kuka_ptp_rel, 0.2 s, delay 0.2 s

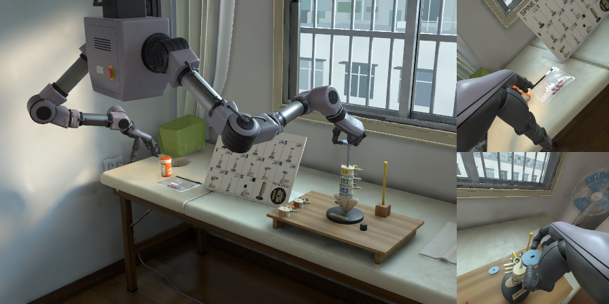R joints 4 54 103 41 -64 58, 529 -523 328, 20 31 -93, 79 -61 -3, 18, tips 16 23 108, 23 68 110, 5 44 67, -12 42 59, -27 39 54. L joints -53 13 133 0 -43 13, 200 305 145, 0 0 -100, -100 0 0, 96, tips 15 12 123, 26 -105 124, 5 -106 125, -16 -106 122, -40 -102 103. Torso joints 470. Base. Camera -850 -1684 866, 57 76 -30, 80 -61 -1

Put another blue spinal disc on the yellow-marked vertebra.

R: PTP_REL {A1 0.90, A2 -1.16, A3 -0.53, A4 -0.75, A5 -0.57, A6 -0.69}
R: GRIP(14.9)
L: PTP_REL {A1 0.07, A2 0.08, A3 -0.01, A4 0.01, A5 -0.04, A6 0.07}
